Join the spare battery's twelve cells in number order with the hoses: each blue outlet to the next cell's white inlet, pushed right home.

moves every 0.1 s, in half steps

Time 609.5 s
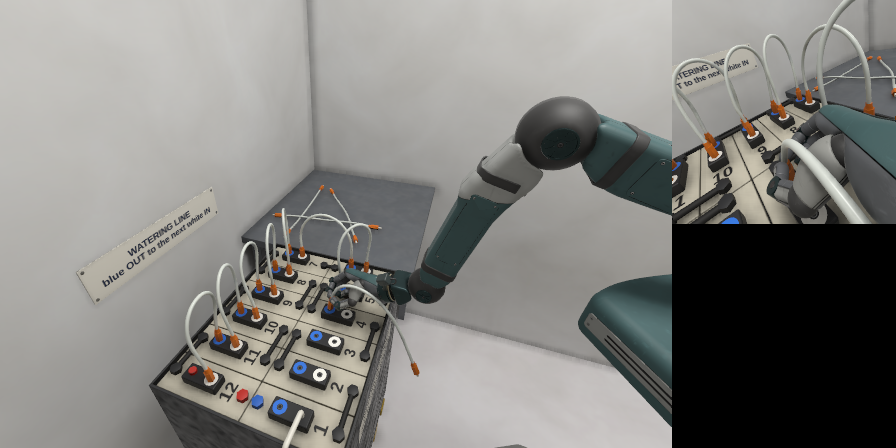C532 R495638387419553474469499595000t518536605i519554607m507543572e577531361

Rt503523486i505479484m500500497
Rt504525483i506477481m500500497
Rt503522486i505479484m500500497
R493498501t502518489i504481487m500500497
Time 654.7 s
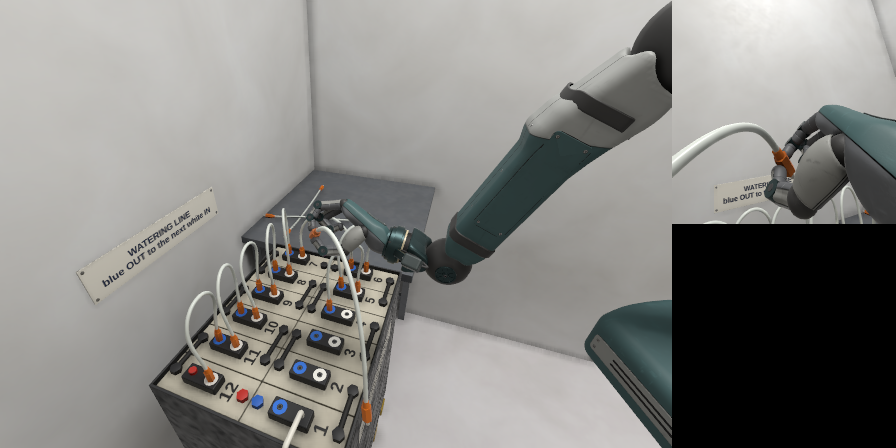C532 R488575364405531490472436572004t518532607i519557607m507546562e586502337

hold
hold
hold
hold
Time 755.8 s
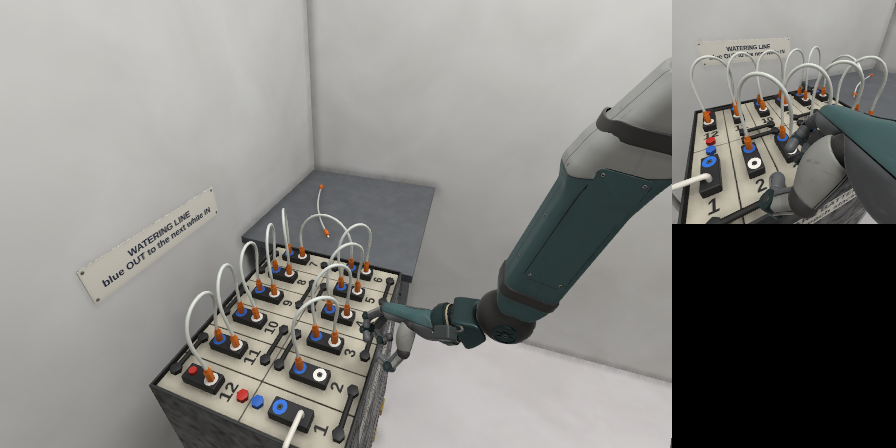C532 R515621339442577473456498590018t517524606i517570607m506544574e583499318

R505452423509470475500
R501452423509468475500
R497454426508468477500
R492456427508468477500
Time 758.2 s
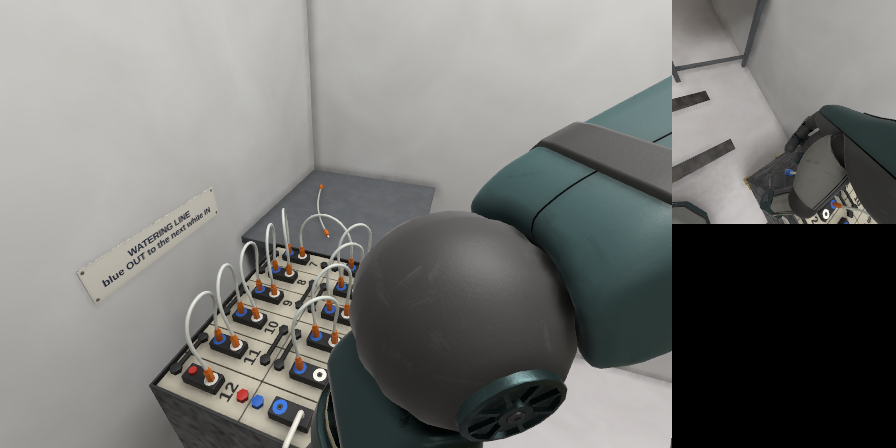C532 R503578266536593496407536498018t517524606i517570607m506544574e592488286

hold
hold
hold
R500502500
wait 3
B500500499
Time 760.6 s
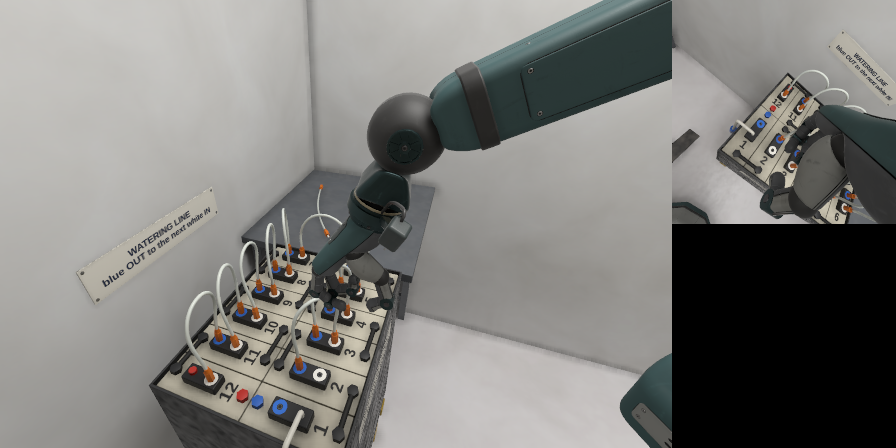C532 R507579327532593482413536535018t517524606i517570607m506544574e598488311

B532500489
B538499486
B544499484
B549499483
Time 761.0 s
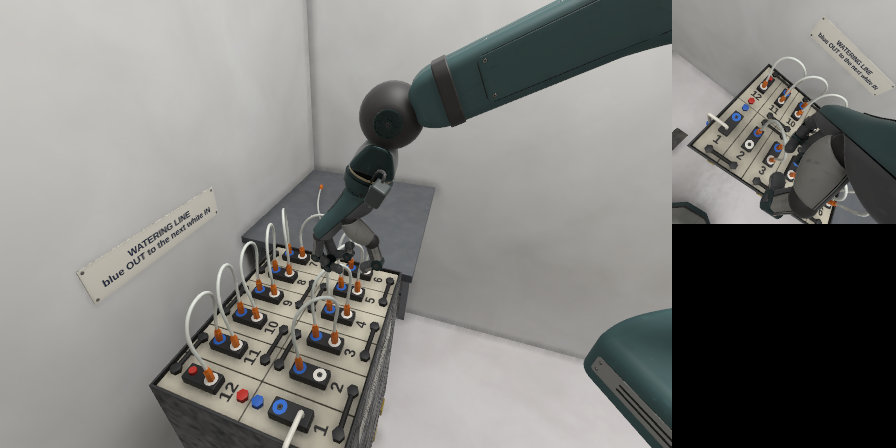C532 R507579347531593481415536538018t517524606i517570607m506544574e596488327

B555499482
B560499479
R501500503 B564499477
B568499476
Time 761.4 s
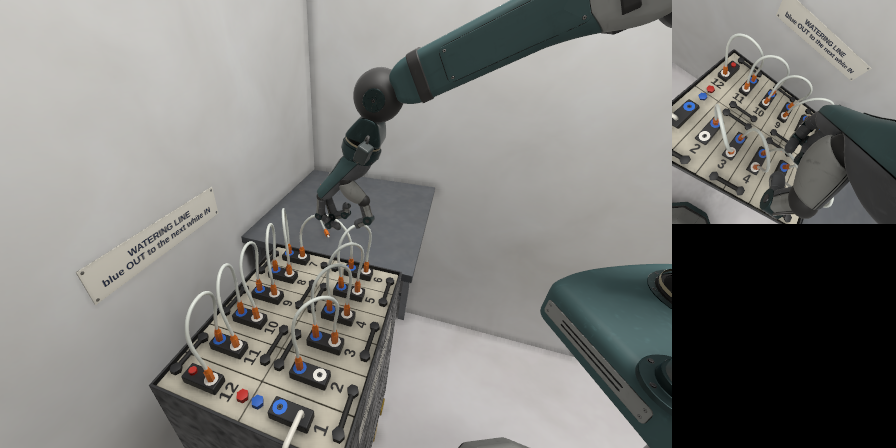C532 R507579379530593479417536543018t517524606i517570607m506544574e595488354

B571498474
B574498473
B575498473
B577498474
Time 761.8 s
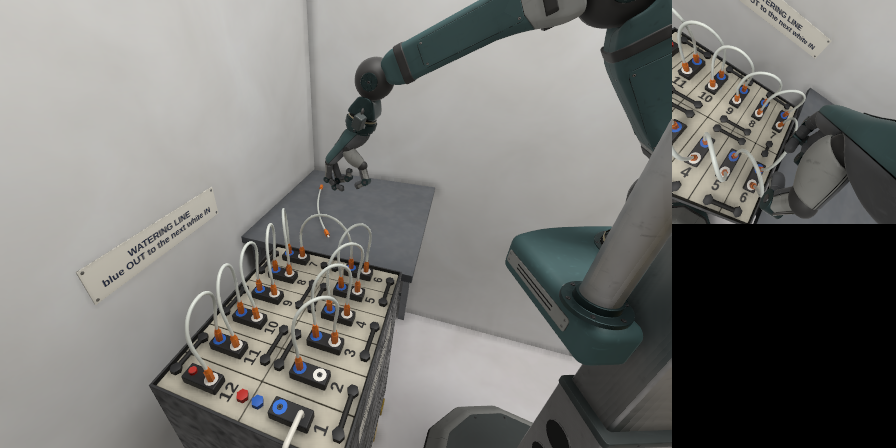C532 R510579419528593477421536549018t517524606i517570607m506544574e596488387

R500498500 B578498473
B578498473
B576498472
B575498473
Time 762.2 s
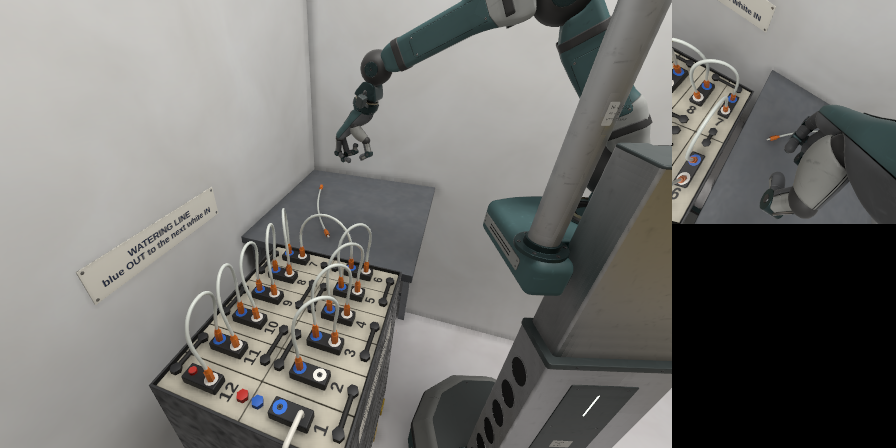C532 R516579461526593475425536555018t517524606i517570607m506544574e599488422

B572498474
B571498475
B566498477
R501500498 B562498479
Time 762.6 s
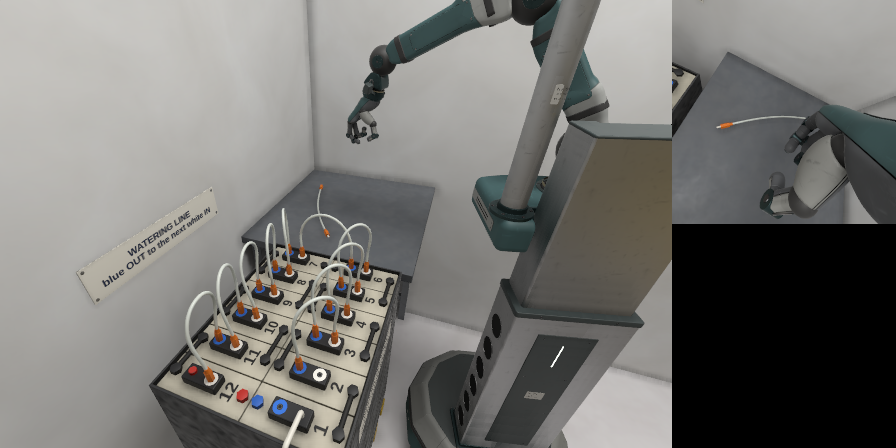C532 R525579499524593473429536561018t517524606i517570607m506544574e605488454

B558499480
B554499482
B548499484
B542499485
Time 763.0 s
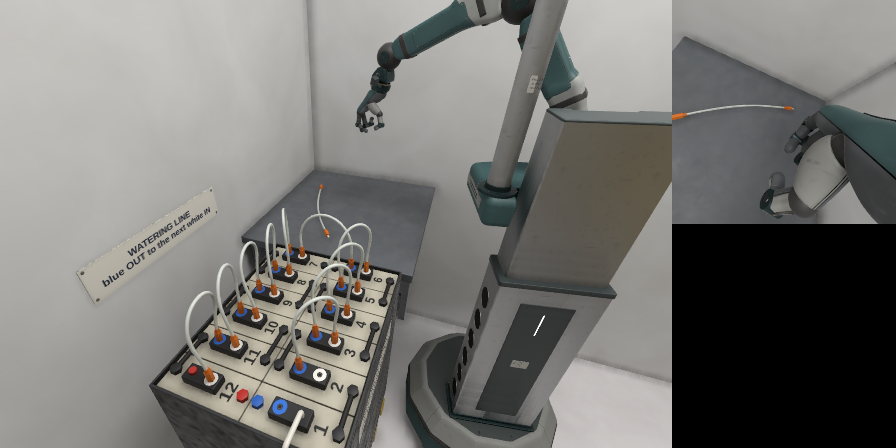C532 R533579528523593471433536565018t517524606i517570607m506544574e611488478

B535499488
B528499490
B522500493
B515500496
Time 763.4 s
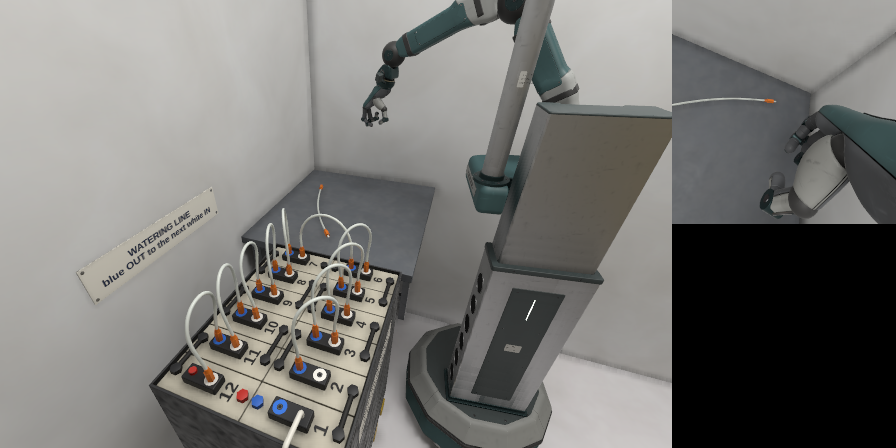C532 R539579543522593471435536567018t517524606i517570607m506544574e615488491

B508500497
hold
hold
hold
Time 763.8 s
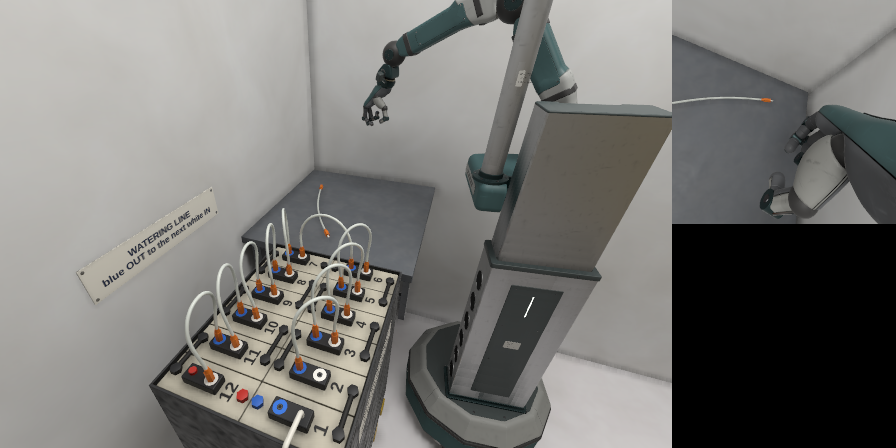C532 R539579545522593471435536567018t517524606i517570607m506544574e615488493

R500500500
hold
hold
R497502501i500499500
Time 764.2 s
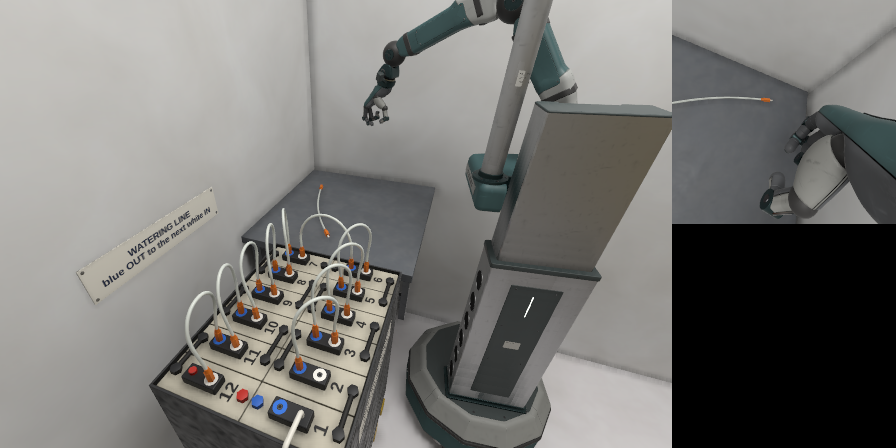C532 R539579545522593471435536567018t517524606i517570607m506544574e615488493

R487516507504494502500t500502499i500498499
R474532513507486504500t500509497i501491497m500500498
R459548521513478505500t500503499i500497499m500500499
R447558526517472507500t501510497i502491497m500500497
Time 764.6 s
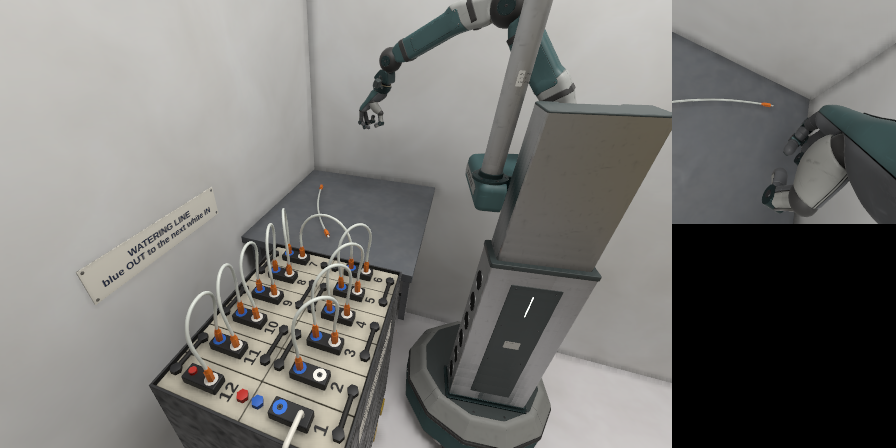C532 R535584548522595477429532562009t517530605i518564606m506544573e611491496

R442564528519470508500t500497502i499504502m500500501
R441564529519468508500t500496502i499504502
R441564529521468507500
R441564529523468508500
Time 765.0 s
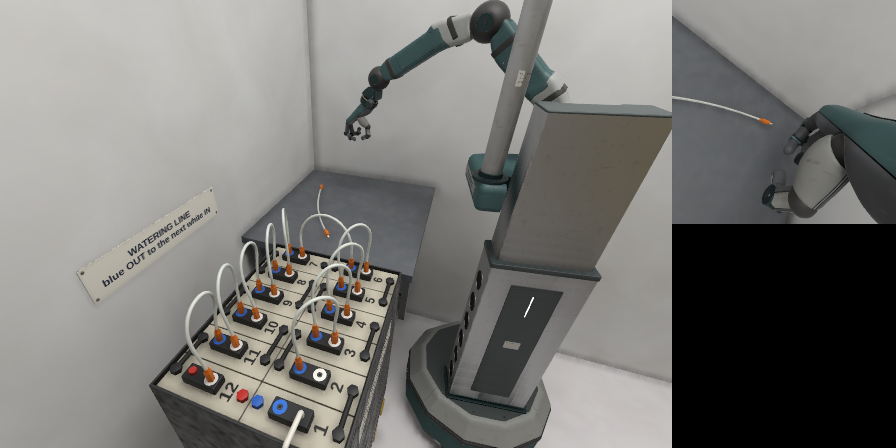C532 R523597555521598494415521548013t517527606i517567607m506544574e602500501

R441566529523470508500
R440566531523470508500
R440566531524470506500
R441566529526470507500
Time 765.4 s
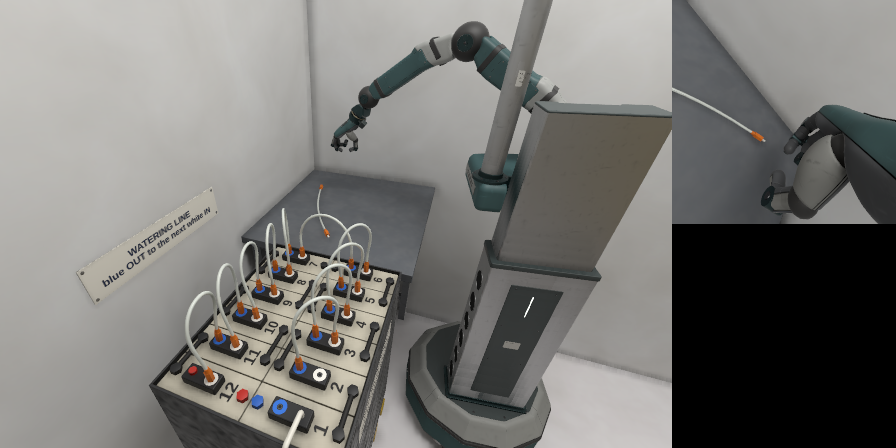C532 R510611562516598514406511532014t517526606i517568608m506544574e593512505

R441566529526472507500
R441568529527472505500
R441570529527472505500
R442572528527474505500
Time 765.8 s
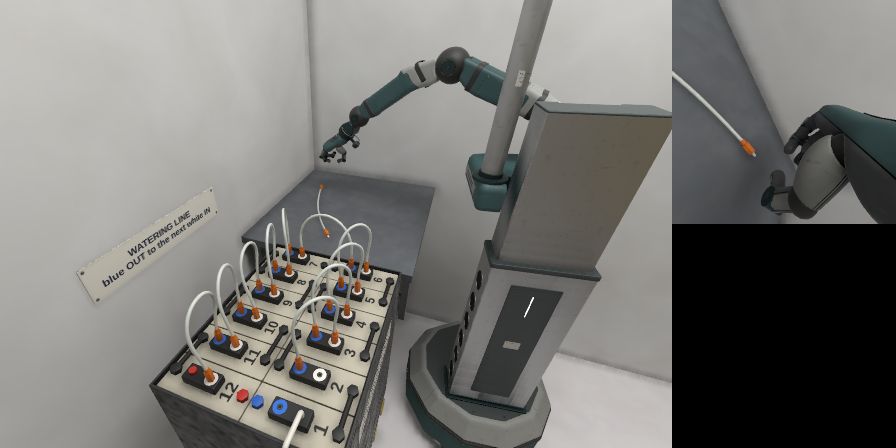C532 R498625569508594533401504514014t517526606i517568608m506544574e586528509

R445574527528474506500
R447574526529474505500
R456568522528478504500
R466562516523482503500
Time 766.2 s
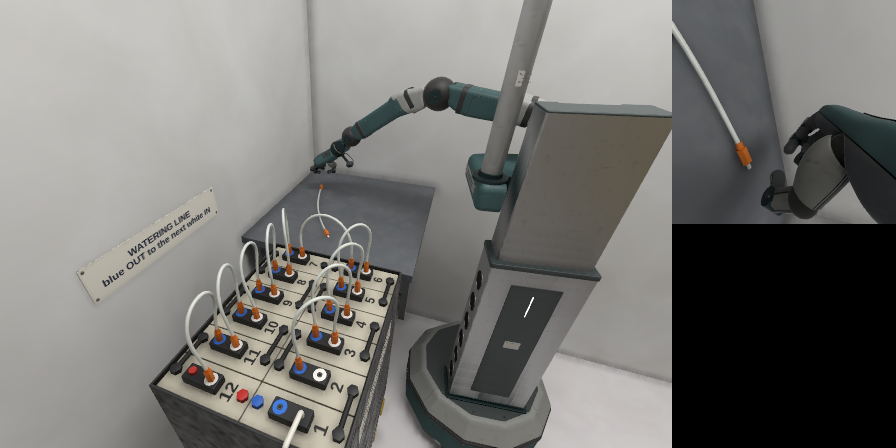C532 R487639575499586551400501497014t517526606i517568608m506544574e581548511

R479546509516488504500
R489534503511492501500
R495516502506496501500
R500506500
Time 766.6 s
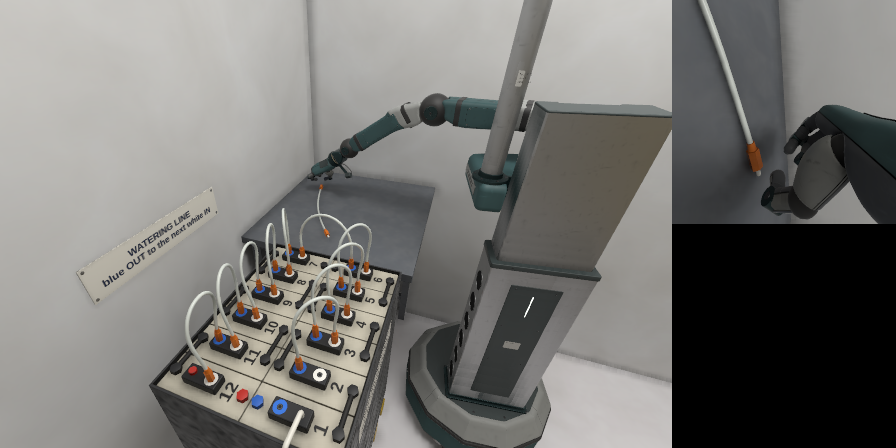C532 R484647576495581558400501490014t517526606i517568608m506544574e580557511

R500500500
hold
hold
hold
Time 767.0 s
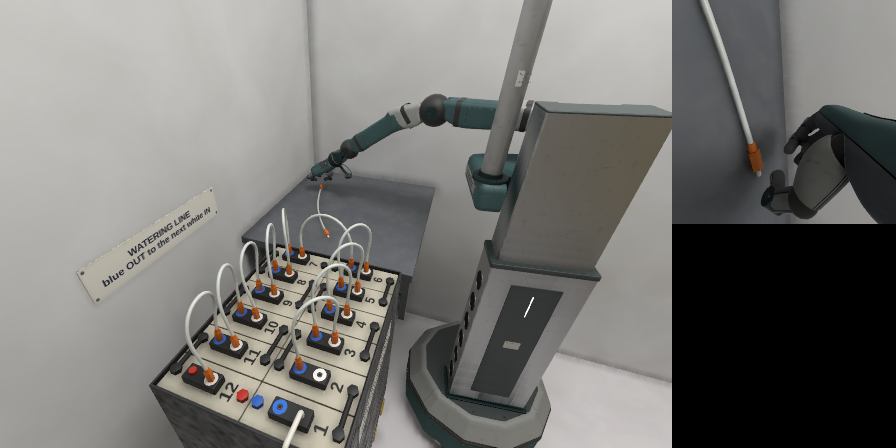C532 R484647576494581558400500490014t517526606i517568608m506544574e580558511

hold
hold
R500498500
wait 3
R500516500
R498534499
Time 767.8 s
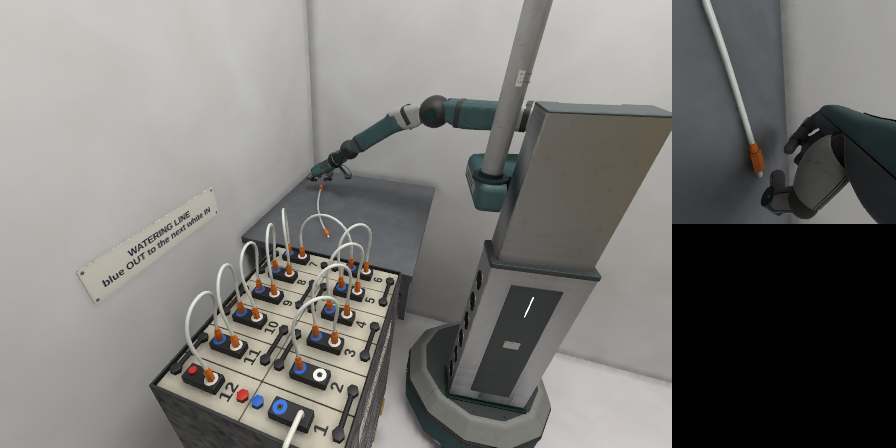C532 R484649576495581558400500490014t517526606i517568608m506544574e580559511

R498542499
R500536500
R501526498
R500516500
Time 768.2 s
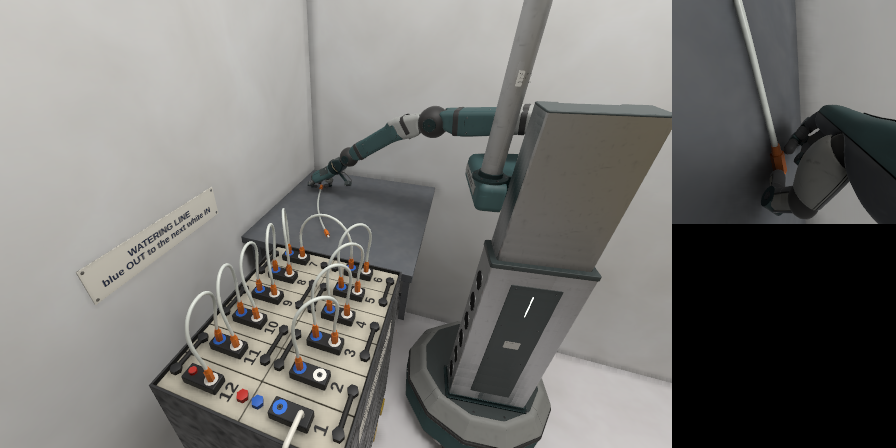C532 R484656576494581558400500490014t517526606i517568608m506544574e580567511

R500508500
hold
hold
hold
Rt500505500i500495500
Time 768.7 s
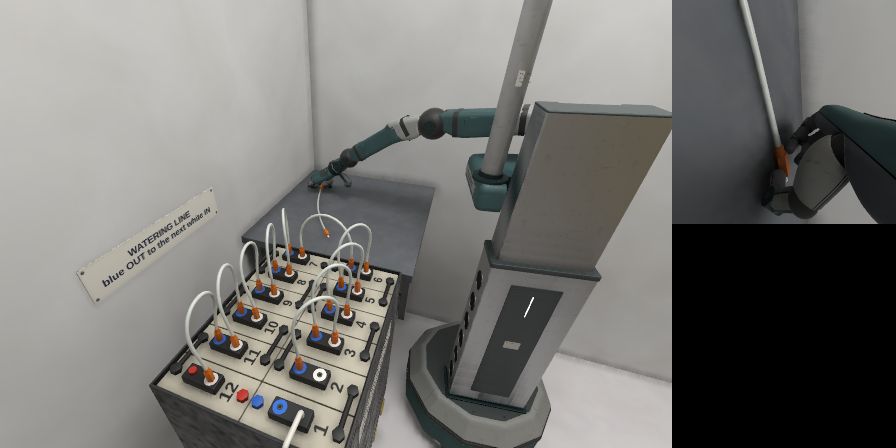C532 R484656576494581558400500490014t517526606i517568608m506544574e580568511

hold
hold
Ri500495500
Rt500501500i500495500
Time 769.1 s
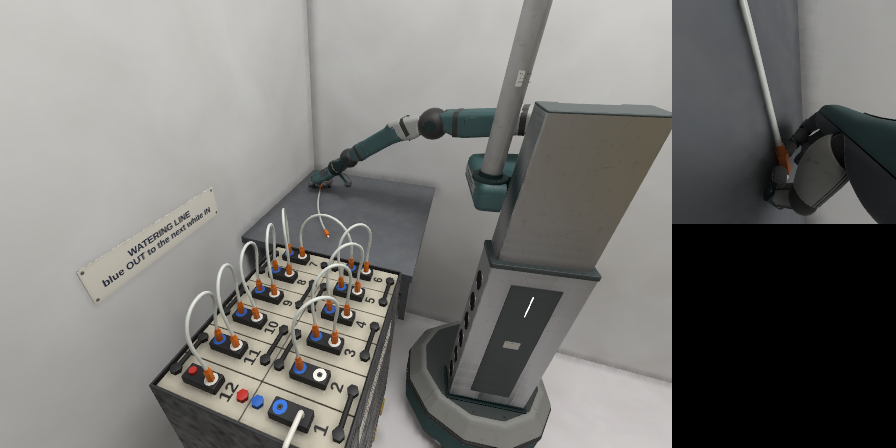C532 R484656576494581558400500490006t517531607i518562608m507544574e580568511

Rt500497500i501495500
Rt500498500i500499500
Rt501507496i501493496m500500499
Rt501513494i502489493m500500497
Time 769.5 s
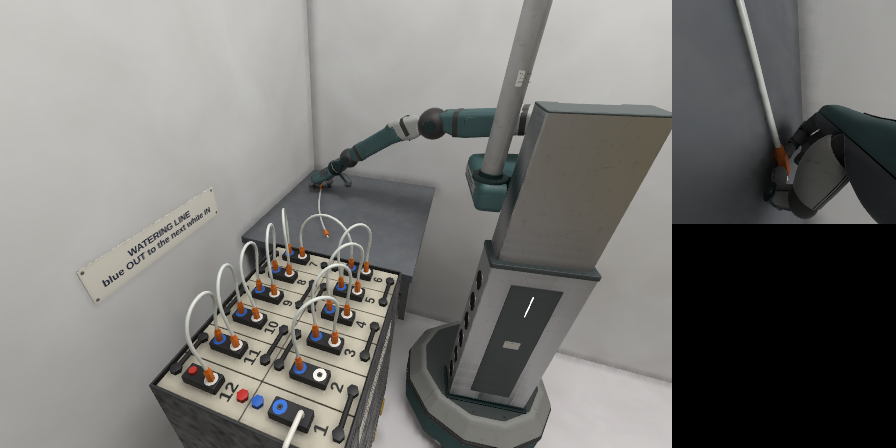C532 R484656576494581558400500490006t517530606i518559608m507544574e580568511

Ri502490494
R500496500t501512495i502489495m500500497
R500490500m500500497
R500486500t501512494m500500497
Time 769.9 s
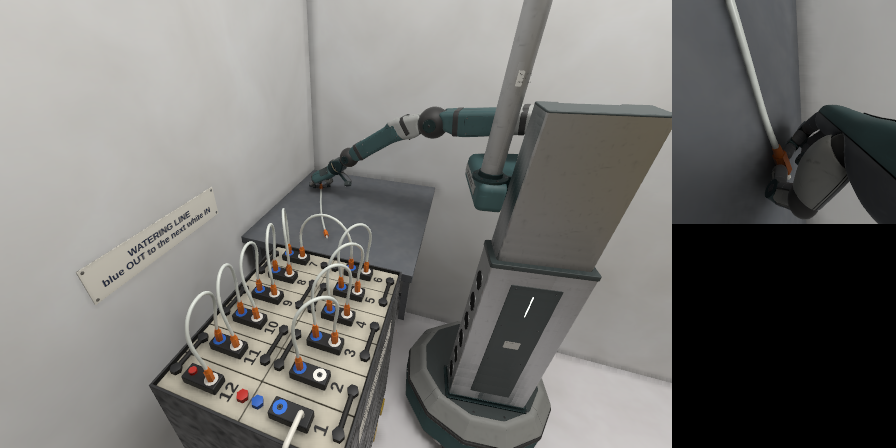C532 R484655576494581558400500490003t518533607i518558607m507544570e580567511

R500482500i502489494m500500497
R500484500
Rm500500497
hold
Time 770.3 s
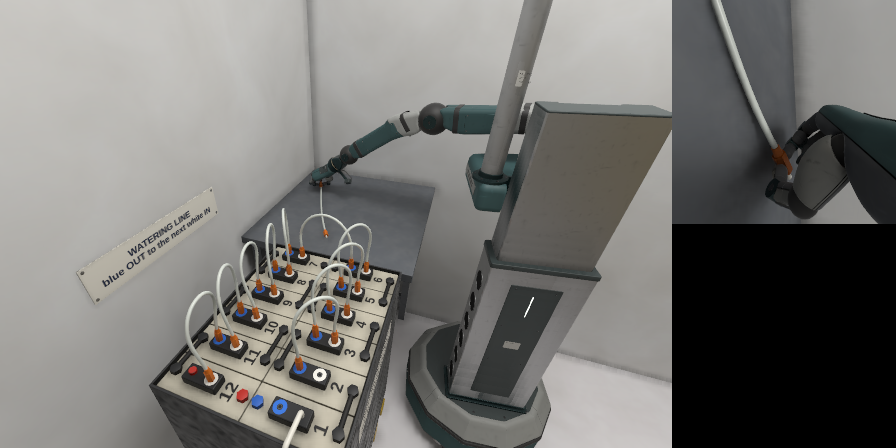C532 R484653576494581558400500490003t518533607i518558607m507544566e580564511

R500498500t502513493i503488493m500500497
Ri503487493
R500494500498502504500t502515492i502485492m500501498
R500488500497506510500t502516491
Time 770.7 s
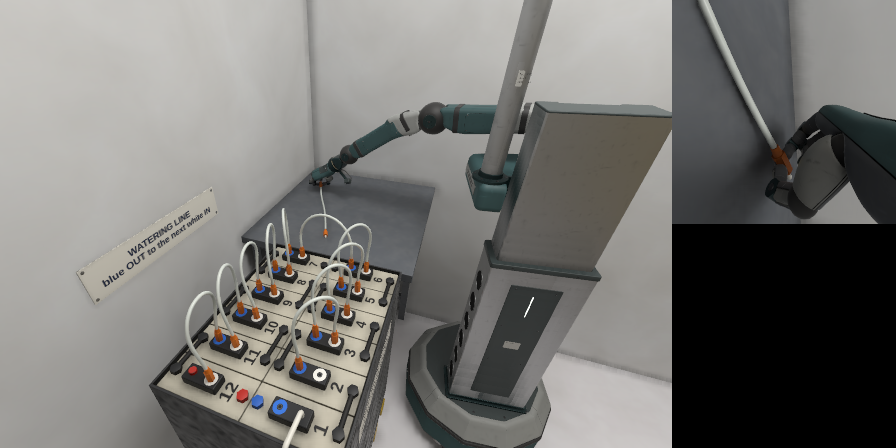C532 R483652576494581558400498491003t518533607i518557607m507544564e580564511

R502478501493512517500i503484491m500501499
R503468499492516523500t502517490
R503462499489518528500t502518489
R501462498488520530500i503484490
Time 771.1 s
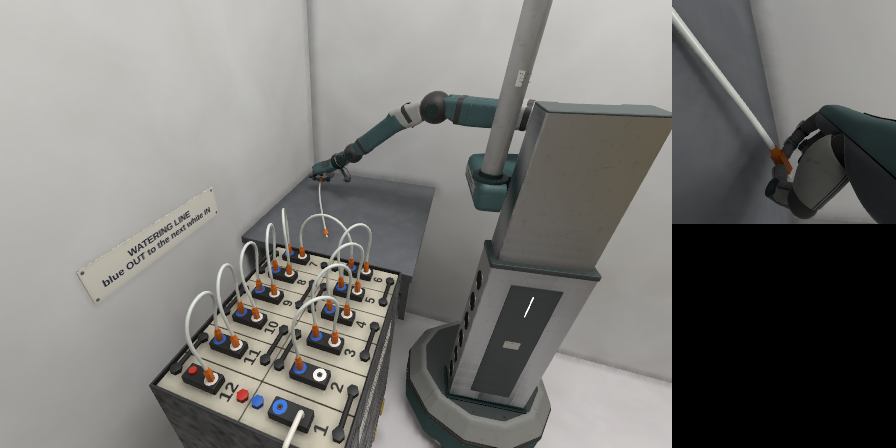C532 R483646576486583554402481504003t518533607i520557608m507545563e580555511

R501462498486520531500t502519488i503483489
R502464496486518531500
R500464496485516533500t502520488i504482489
R501464494486516534500t502520487i504482488
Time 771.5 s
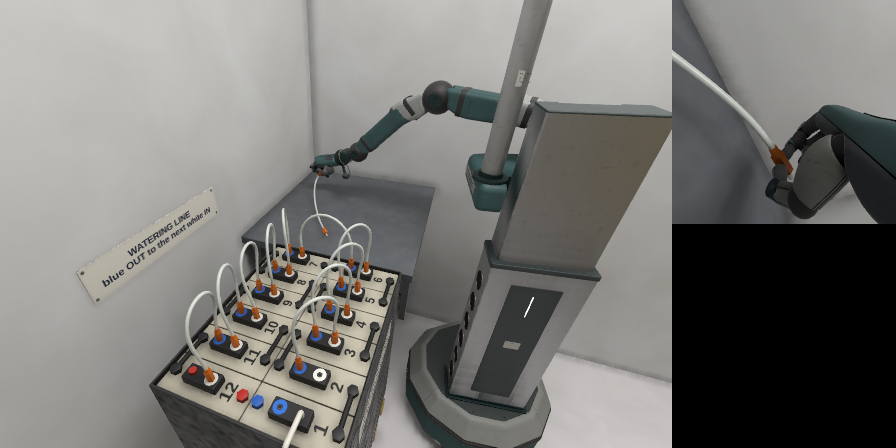C532 R483638575473584547410461519003t518533607i518557608m507545563e581548511

R502466492485514533500t502521487
R500466491485512533500t503521486i505481487
R500468491485512533500
R500470491484510534500t503522485i504480486
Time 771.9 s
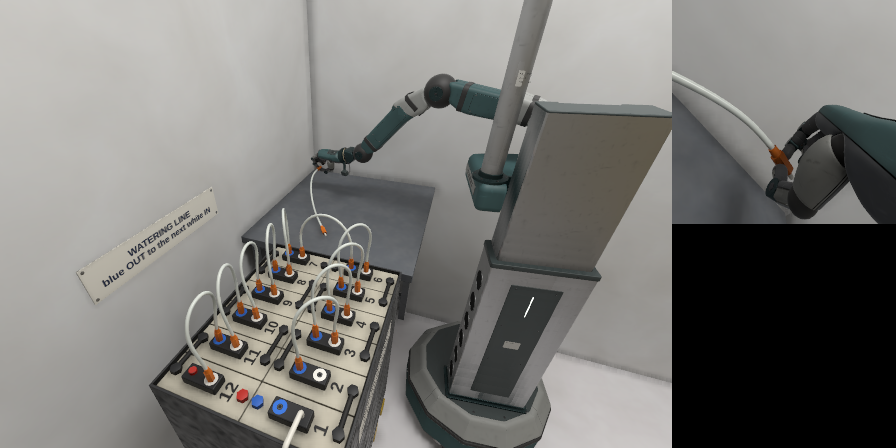C532 R482631573458581541424444531003t518534607i518557608m507545563e582543511

R500470491484510534500i505480486
R500468491484508534500t503523485
R500468491484508534500i505479485
R500470491484506534500t503523484
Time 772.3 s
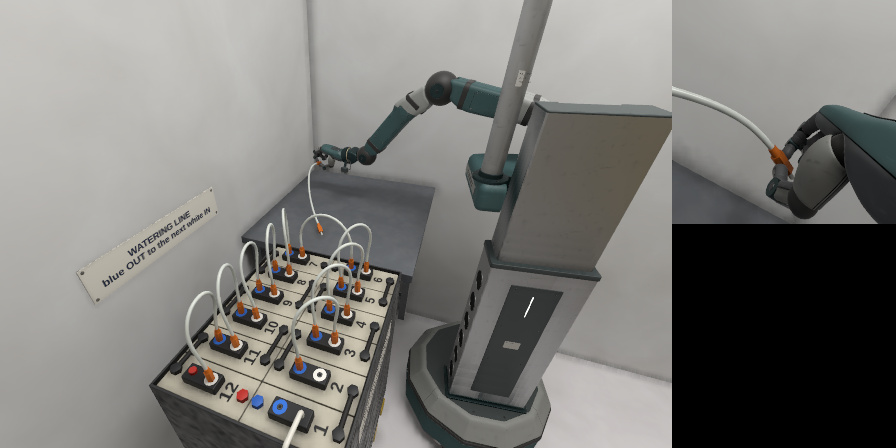C532 R482625571441573535441431543002t518534607i518557608m507545563e582541511

R500470491482504533500t503524483i505478484
R500470491481504535500
R500470491483502536500t503525482i505477483
R500472491484502534500t504525482
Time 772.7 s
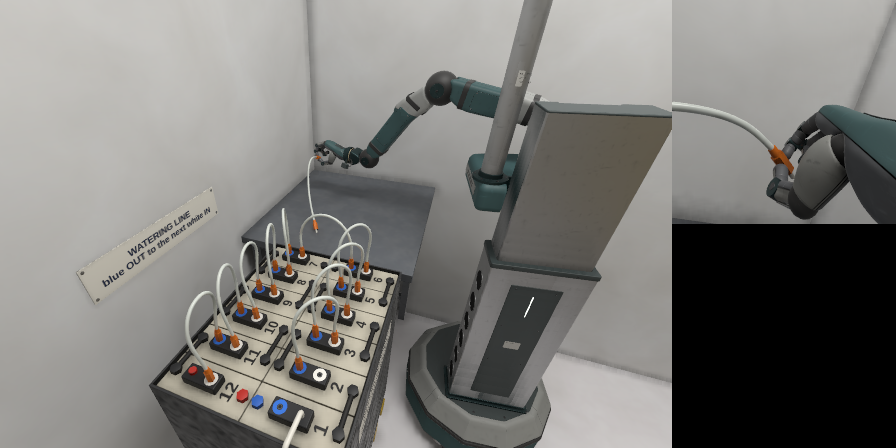C532 R481618569425560528460425553002t517534606i519557608m507545563e582541511

R500470491482500533500i505476482
R499464488481498535500
R499452481483496536500
R499438472484494534500
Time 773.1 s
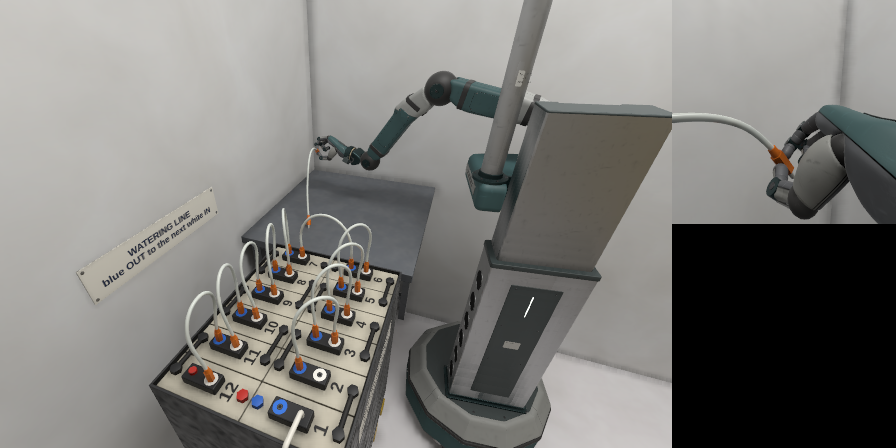C532 R480609565412543520478425562002t517534606i519557608m507545563e582541510

R501422464484492530500
R502410455486490526500
R506402451489490521500
R515404447491492516500
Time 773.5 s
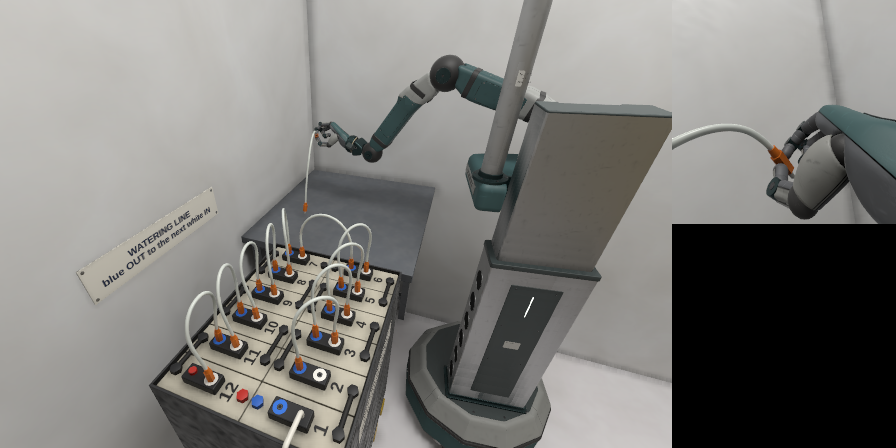C532 R481590556405528511486428568002t517534606i519557608m507545563e583530506

R534410450492494511500
R559424455491496509500
R582444462491500504500
R599466472493502501500
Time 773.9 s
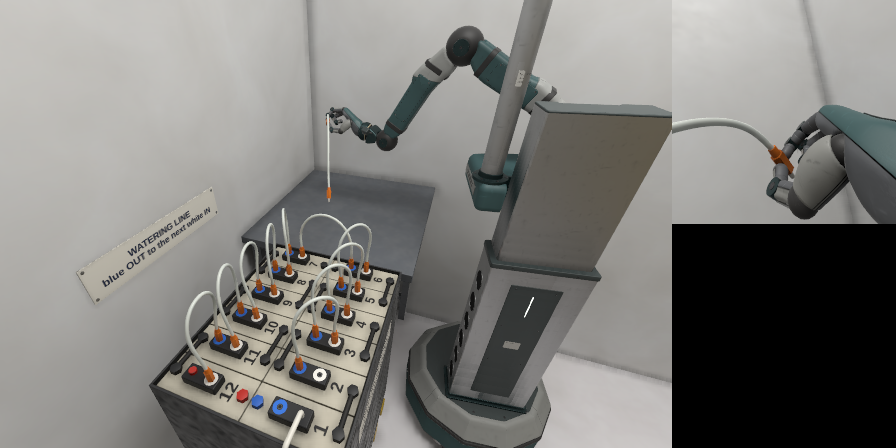C532 R494576547403524507488432572002t517534606i519557608m507545563e590513501

R609484480495506497500
R612496486496508495500
R606500489496508495500
R593502492496508495500
